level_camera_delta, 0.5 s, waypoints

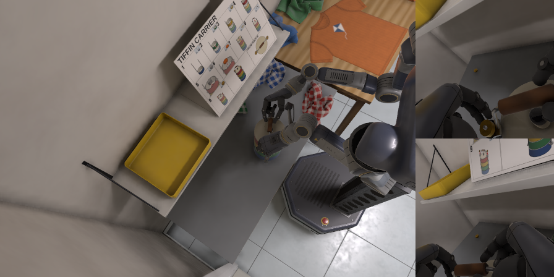R 102 1182 502, -22 44 -87, -97 -1 24, 9, tips 15 30 124, 15 64 125, 6 43 74, -10 40 66, -21 39 60. L 92 1228 400, 1 100 0, 99 -1 16, 27, tips 15 -26 124, 24 -68 125, 6 -67 125, -10 -41 65, -22 -40 58. Base. Camera 1484, -12 93 34, 99 13 0

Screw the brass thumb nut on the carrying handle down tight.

R499500500500500500498t500501500i500500500m500500500r500500500l500500499 L498500499499447501501t500500500i500500500m500500500r500501501l501500501
